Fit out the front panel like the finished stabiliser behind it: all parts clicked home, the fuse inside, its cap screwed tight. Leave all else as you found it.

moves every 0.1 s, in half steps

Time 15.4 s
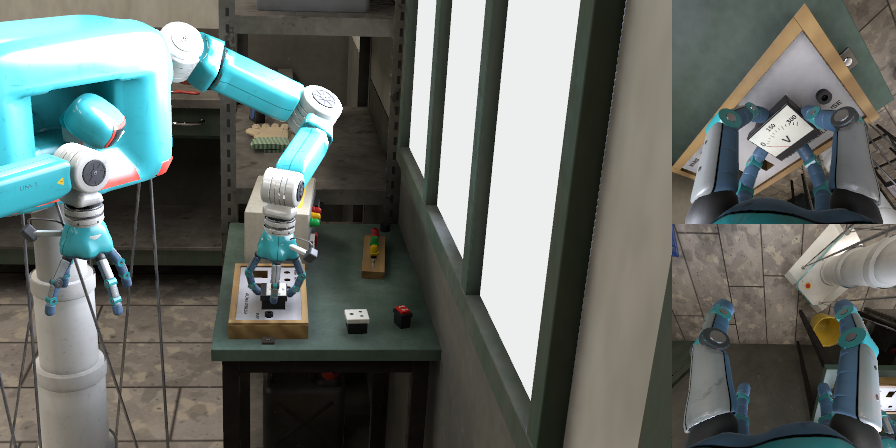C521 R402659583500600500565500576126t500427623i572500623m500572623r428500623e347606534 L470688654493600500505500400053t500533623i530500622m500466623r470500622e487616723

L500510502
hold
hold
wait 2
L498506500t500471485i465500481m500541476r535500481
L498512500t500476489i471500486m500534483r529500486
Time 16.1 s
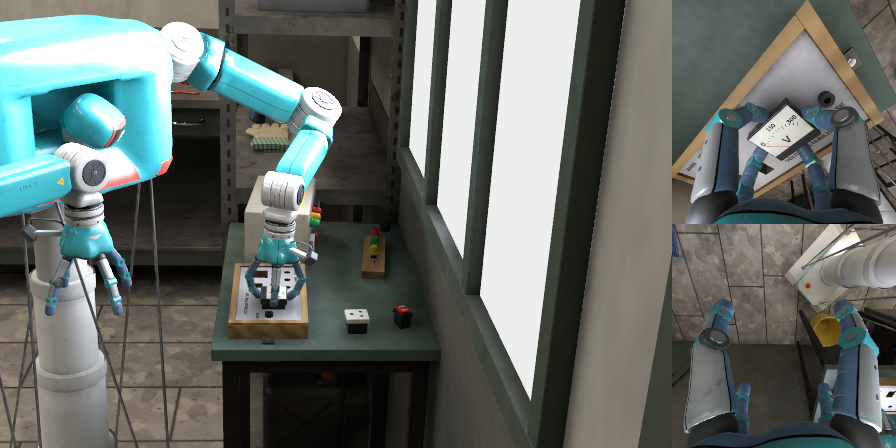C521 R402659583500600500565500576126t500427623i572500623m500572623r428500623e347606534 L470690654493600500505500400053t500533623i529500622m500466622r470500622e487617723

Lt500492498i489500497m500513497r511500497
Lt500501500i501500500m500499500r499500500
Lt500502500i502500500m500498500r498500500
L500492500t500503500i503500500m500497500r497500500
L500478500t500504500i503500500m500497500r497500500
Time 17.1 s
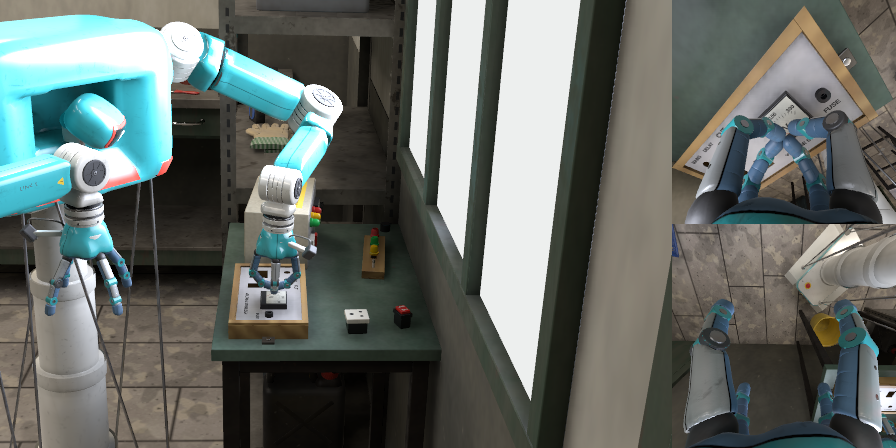C521 R402659583500600500565500576126t500427623i572500623m500572623r428500623e347606534 L470687654495600500505500400009t500514615i506500612m500491613r493500612e487615723

L498500502500500496500t500512508i520500511m500483510r480500511
L498500502500500496500m500492504
L498500502500500494500
L496500500
L498504500502500498500
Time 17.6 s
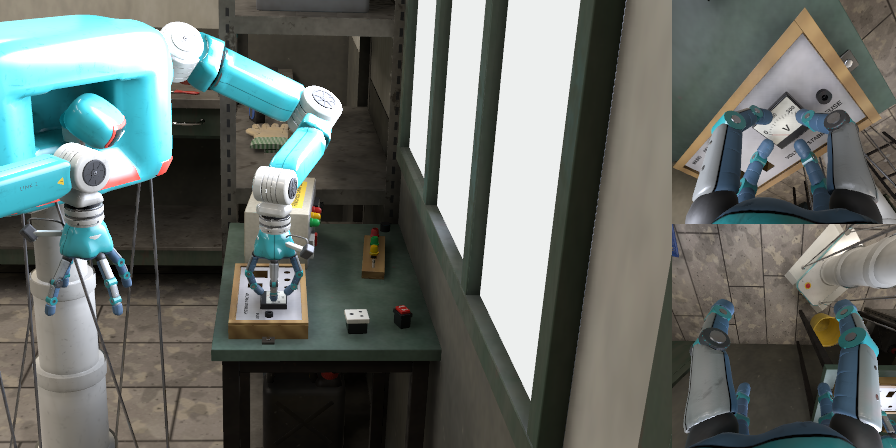C521 R402659583500600500565500576126t500427623i572500623m500572623r428500623e347606534 L470687654499600500505500400039t500526623i526500623m500474623r474500623e487616723

L500508502
L500512502
L498518502
L498524502500500500500
L498530502r500500501
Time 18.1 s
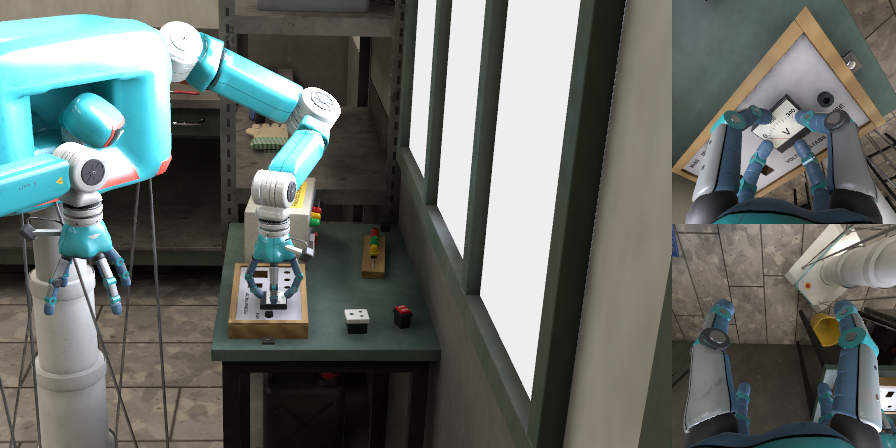C521 R401659583500600500565500576126t500427623i572500623m500572623r428500623e347606534 L470689654500600500505500400039t500525623i526500623m500473622r474500622e487617722

L498530502i500500501
Lm500502501
Lt500502501
Lr500500502
L498526504t500505502i503500502m500500502r497500502
L498506504
L502484502500502500500t500506502i504500502
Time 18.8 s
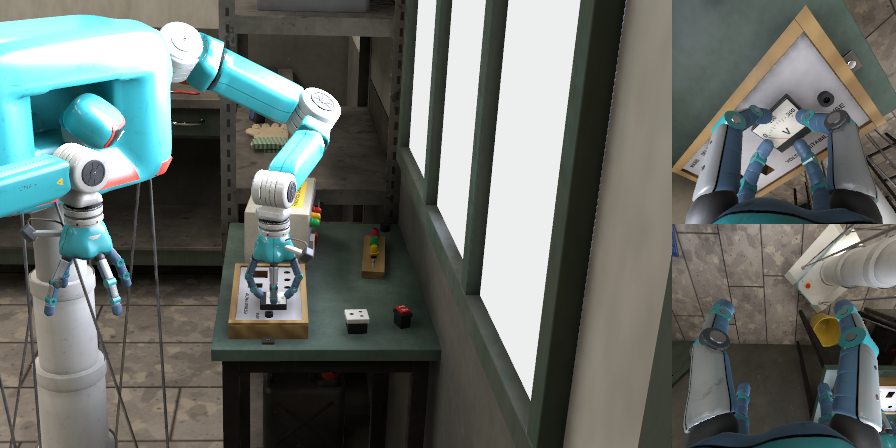C521 R402659583500600500565500576126t500427623i572500623m500572623r428500623e347607534 L470689654500600500505500400041t500527623i527500624m500473624r473500623e487617722

L520466500500512498500i504500501r496500502
L542458498500526496500t500501500i501500499m500499500r499500500
L568466495502538494500t500498499i499500499m500499499
L586478493502548494500i499500499r501500499
L594486493502554494500
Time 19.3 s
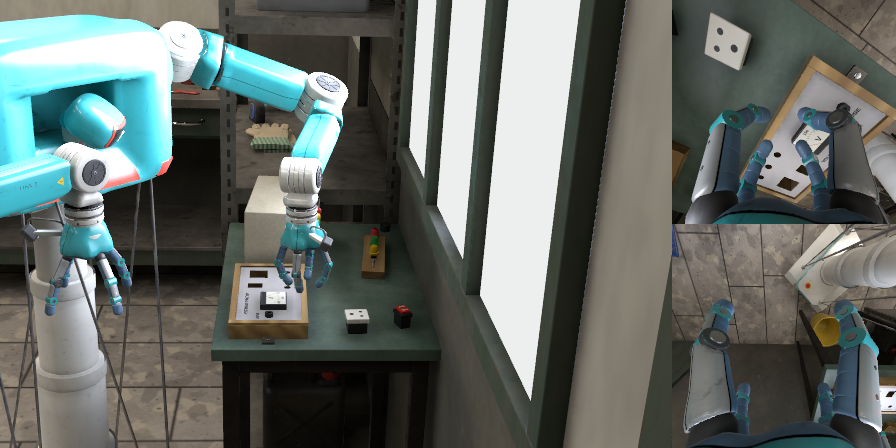C521 R402659583500600500565500576126t500427623i572500623m500572623r428500623e347606534 L484681653504600500477501403043t500529624i529500623m500472623r471500624e490608722

L592490495504554492500
L592492495504554492500
L592496493506554492500
L594498493506554492500
L592500493506554492500
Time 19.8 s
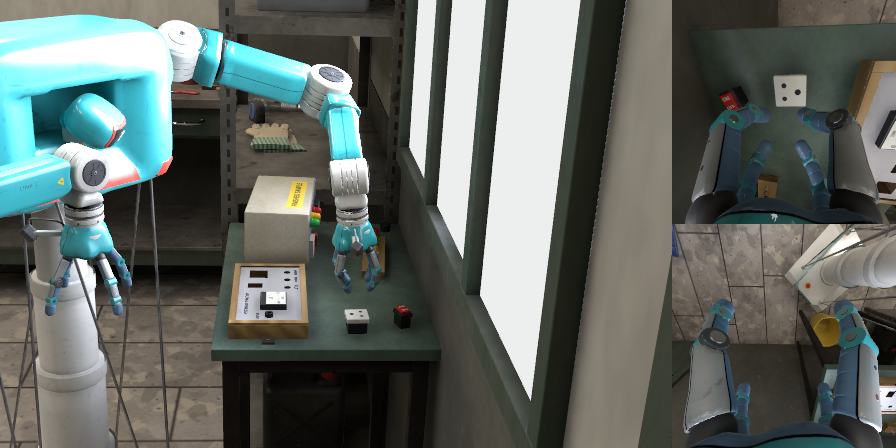C521 R402659583500600500565500576126t500427623i572500623m500572623r428500623e347606534 L514680651512599501429509430043t500529623i528500623m500471623r472500623e493603718

L586504495506552492500
L576508495508546492500
L558506495506534494500
L534504498504522498500
L516502500
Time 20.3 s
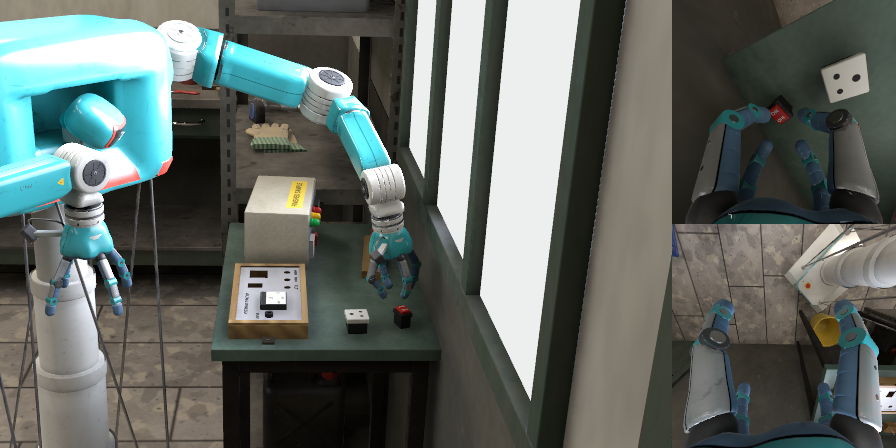C521 R402659583500600500565500576126t500427623i572500623m500572623r428500623e347606534 L529683649517599501412516456043t500529623i528500623m500471623r472500623e493603710

L504500502500502498500
hold
hold
hold
L506512500500504500500
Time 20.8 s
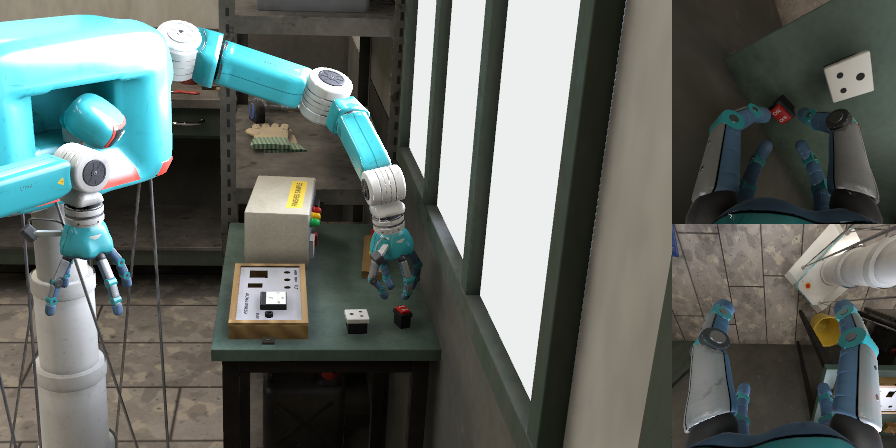C521 R402659583500600500565500576126t500427623i572500623m500572623r428500623e347606534 L530683649518598501411516457043t500529623i528500623m500471623r472500623e493603710

L512528500500506500500
L510536500
L508538500
L504534500
L502524502t500495500i496500500m500504500r505500500
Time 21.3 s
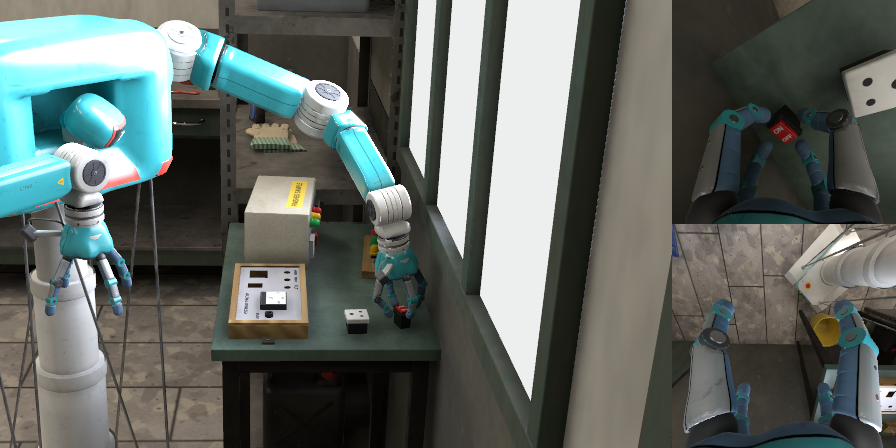C521 R402659583500600500565500576126t500427623i572500623m500572623r428500623e347606534 L533693649517599501410516459043t500528623i528500623m500471623r472500623e491609706

L500512502t500488500i488500500m500512500r513500500
Lt500488500i488500500m500512500
Lt500497499i496500499m500504499r505500499
L500496500t500493496i487500494m500511494r513500493
Lt500486491i476500485m500520487r525500485
